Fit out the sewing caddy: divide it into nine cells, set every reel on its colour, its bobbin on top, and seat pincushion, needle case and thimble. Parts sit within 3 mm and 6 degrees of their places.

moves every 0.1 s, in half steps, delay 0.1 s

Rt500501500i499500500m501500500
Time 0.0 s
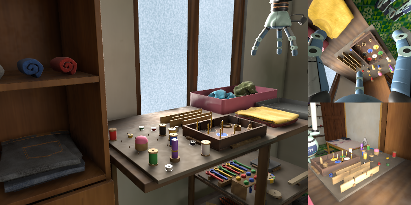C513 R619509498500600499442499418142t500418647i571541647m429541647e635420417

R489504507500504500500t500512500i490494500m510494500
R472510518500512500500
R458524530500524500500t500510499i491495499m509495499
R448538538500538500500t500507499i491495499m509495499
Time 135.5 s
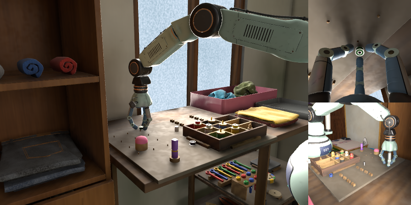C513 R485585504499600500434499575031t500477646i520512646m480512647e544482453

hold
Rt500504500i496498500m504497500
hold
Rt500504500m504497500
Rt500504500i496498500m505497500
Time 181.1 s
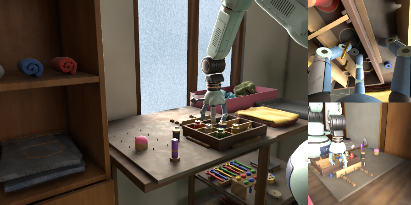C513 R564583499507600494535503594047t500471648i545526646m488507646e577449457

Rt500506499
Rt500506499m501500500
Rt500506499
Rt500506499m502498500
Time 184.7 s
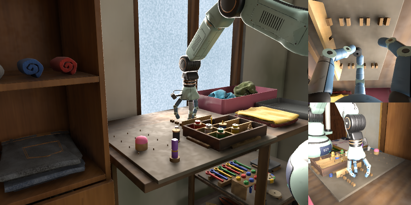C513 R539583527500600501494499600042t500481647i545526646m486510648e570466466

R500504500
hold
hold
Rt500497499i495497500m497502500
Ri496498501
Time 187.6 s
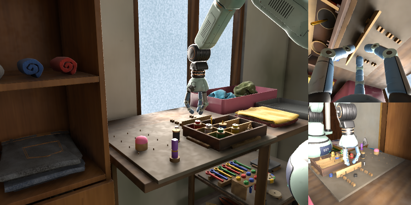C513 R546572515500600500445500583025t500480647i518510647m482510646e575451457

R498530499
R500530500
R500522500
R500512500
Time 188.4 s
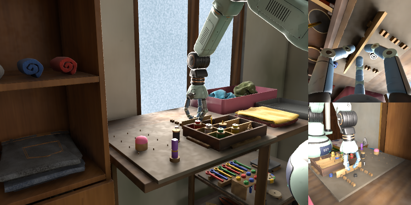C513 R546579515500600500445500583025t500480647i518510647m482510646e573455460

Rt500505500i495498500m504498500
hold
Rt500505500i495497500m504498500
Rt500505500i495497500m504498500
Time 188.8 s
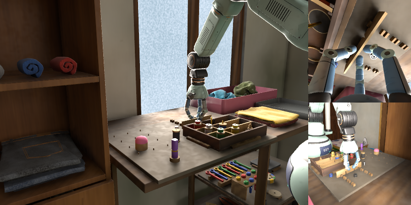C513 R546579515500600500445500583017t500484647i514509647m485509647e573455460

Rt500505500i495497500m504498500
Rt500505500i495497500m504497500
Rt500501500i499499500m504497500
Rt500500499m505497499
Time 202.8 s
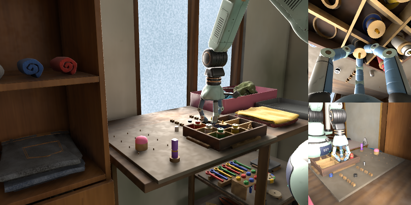C513 R558576492500600500417500444023t500480646i517509646m483510646e578441448

Rt500502499i497498499m503498499
Rt500499500i501500500m499501500
Rt500497500i503501500m498502500
hold
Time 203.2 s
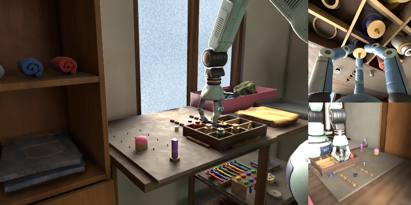C513 R558576492500600500417500444026t500479646i518510646m482510646e578441448

Rm499501500
Ri501501500
hold
R500496500
R500474500
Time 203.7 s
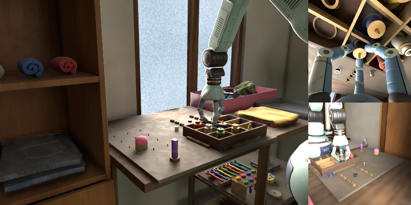C513 R558576492500600500417500444029t500477646i519511646m481512646e578441448

R496450507
R482442536t500499500i502501500m499501500
R467452569498502499500m498501500
R455486592
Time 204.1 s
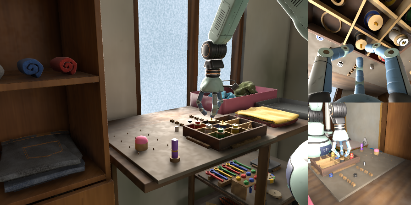C513 R556567496499600501417500444030t500477646i520511646m480512646e580438445

R448518602t500499501i501501501
R450540599
R455550587
R468552563
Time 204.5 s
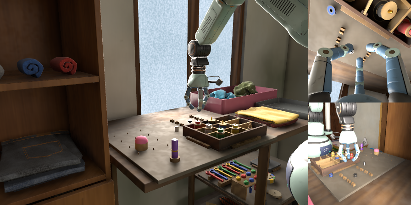C513 R546569517500600499416500445034t500475647i522513647m479513646e575450457

R482548536
R493528515
hold
hold
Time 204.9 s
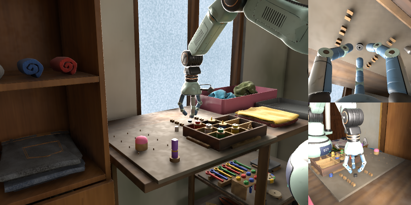C513 R541578526500600499416500445034t500475647i522513647m479513646e571462465

hold
R497512501t500501500i499499500
R494524501502498501500t500505499i494497498m504497499
R494530501t500501500i499499500m499500500
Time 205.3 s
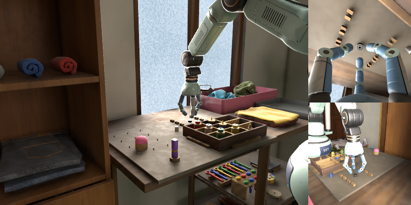C513 R541579526500600500416500445034t500475647i522513647m479513646e571462465

R497526501m500500501
R500520500
R500512500
Rm501500500
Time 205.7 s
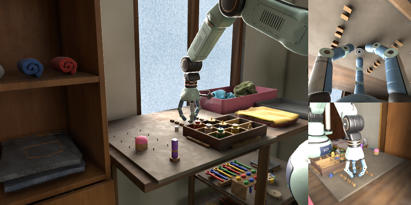C513 R540584526500600500417500444031t500477647i520511647m479512647e570466466

hold
hold
Rt500505500i495498500m505497500
hold
Rt500505500i495497500m505497500
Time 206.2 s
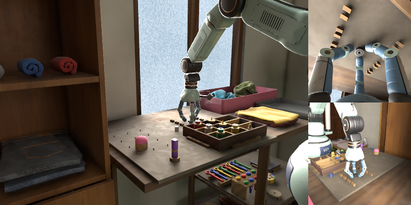C513 R540585526500600500417500444027t500479647i519511647m482511647e570466467

Rt500505500i495497500m505497500
Rt500505500i495497500m505497500
Rt500505500i495497500m505497500
Rt500502499i496498498m504497498
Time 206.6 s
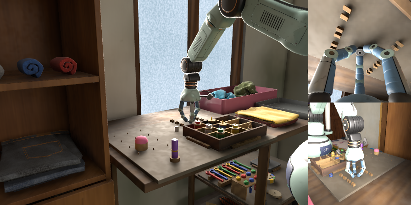C513 R540585526500600500417500444017t500484647i515509648m486509648e570466466

Rt500505497i492495495m508495495
Rt500508495i488493492m512493492
Rt500509495
R502488497i489494494
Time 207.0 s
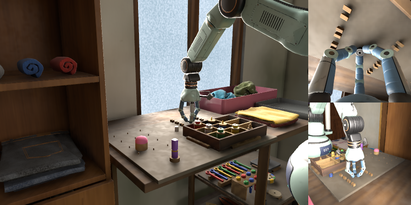C513 R540585526500600500417500444015t500484646i514508646m487507647e570466467

R505464492
R515446472m511495494
R529440442
R540440421499500497500
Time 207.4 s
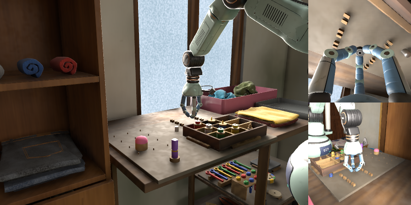C513 R543577522499600501417500444015t500485646i514508646m487507646e572460463

R546444411
R548454407498500499500
R548466407
R541486422
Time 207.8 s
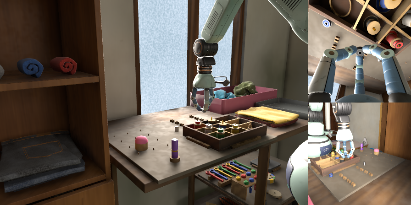C513 R553565502500600501417501444015t500485646i514508646m487507646e578442449

R527510449
R513520475
R504514493
hold
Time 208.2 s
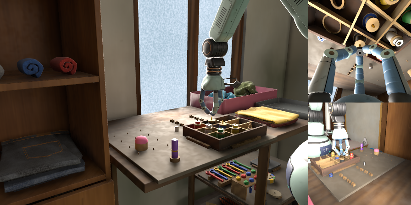C513 R558567492500600501417500444015t500485646i514508646m487507646e581436443

R500500500
hold
R500502500
R499506502
R501508503
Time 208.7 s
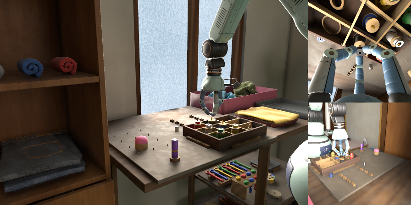C513 R558567492500600500417500444015t500485646i514508646m487507646e581436443

R499508502
R500510500
R500510500
R500510500
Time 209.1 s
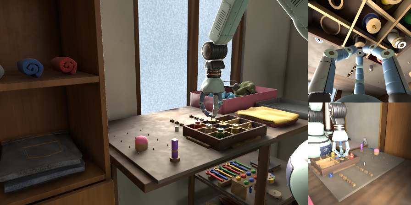C513 R558569493500600500417500444015t500485646i514508646m487507646e580437445

R500510500
R500510500
R500510500
R500508500
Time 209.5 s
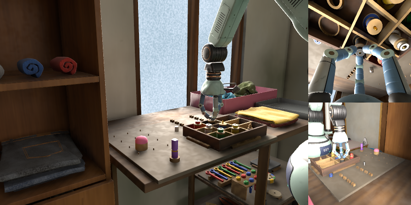C513 R558572493500600500417500444015t500485646i514508646m487507646e579439446

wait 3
Rt500504498i494497497m506497497
Rt500501500i499500500m501500500
Rt500498500i502501500m498501500
Rt500496500i504502500m497502500
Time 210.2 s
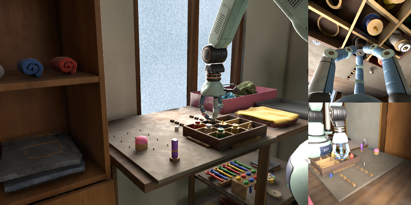C513 R558572493500600500417500444016t500484646i515509647m486508647e579439446

Rt500496500m496502500
Rt500497500m496502500
Rt500498500
Rt500498500
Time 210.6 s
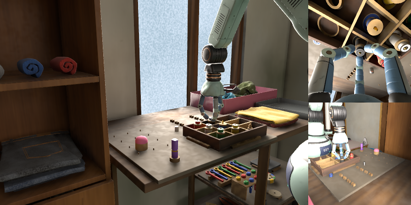C513 R558572493500600500417500444024t500480646i518510647m483510647e579439446

hold
hold
R502488501500502500500
R504466505500504500500
R515456526499514502500
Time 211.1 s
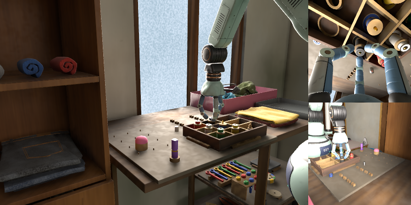C513 R558571493500600500417500445027t500478646i518511647m481511647e580439446

R532462558499530502500
R544478584500544500500
R550496594498556499500
R546524585500558500500
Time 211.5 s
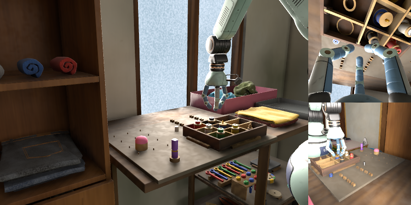C513 R564563504500600500407500464027t500478646i518511647m481511647e584438448

R538552568500552500500
R525564546500540500500
R511558524503524499500
R503540507503512499500
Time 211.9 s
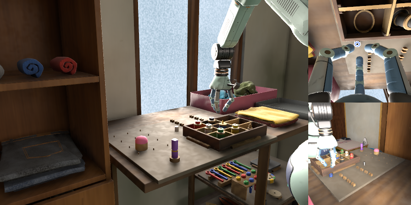C513 R572573519500600499400500502027t500478646i518511647m481511647e586448461

R500516500
hold
hold
R505502503495500497500t500504500i496498500m505498500
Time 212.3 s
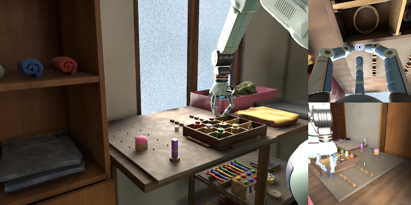C513 R573578520500600500400500507027t500478646i518511647m481511647e586451463

R512502507488500493500
R516502512485500490500t500504500i496498500m505497500
R518504513484500488500t500504500i495497500m505497500
R519508512484500488500t500504500m505497500
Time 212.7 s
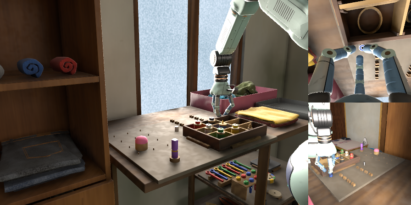C513 R575578522504600492400505507019t500482646i515509647m485509647e586454466

R516512512483498489500t500504501i495497500m505497500
R511516509488498493500t500504501i495497500m505497500
R507520504494500494500t500505500i495497500m505497500
R502520501t500506500i495497500m505497500
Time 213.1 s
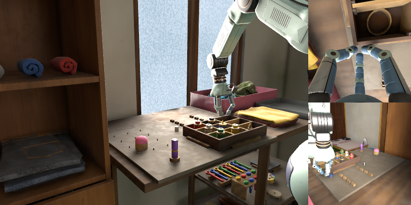C513 R579580524512597481401513505007t500487647i510506647m491506647e586462472

R500518500t500506499i495497499m504497499
R500514500t500506499i496498499
R500508500t500505497i493496496m507496496
R492504497
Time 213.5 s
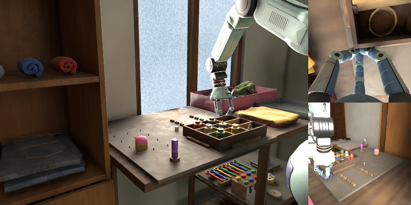C513 R579584524514597480401515505000t500492647i507504648m493504648e585465473

R487502494m507496496
R483500494
R479500496t500505498
R477500500
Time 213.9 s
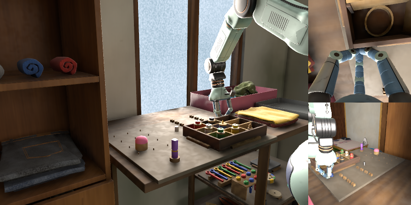C513 R577585523514597480401515505000t500492647i506503647m494503647e584465473

R477500500
R487500499
hold
hold
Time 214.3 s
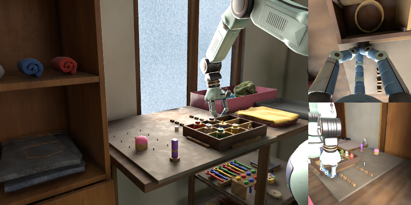C513 R572585523514597480401515505000t500492647i506503647m494503647e582466472

R503490502t500504498i494497497
R505478503t500499499i499500498m501499498
R497470501507500507500t500490499i508505499m492505499
R487470499516500512500t500485500i514508500m486508500
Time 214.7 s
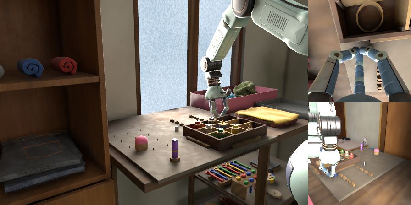C513 R573582523514597480401515505000t500491647i507503647m494503647e582465472

R482478496519500514500m487508500
R481490493519500514500
R484498492518500513500
R489500495514500508500
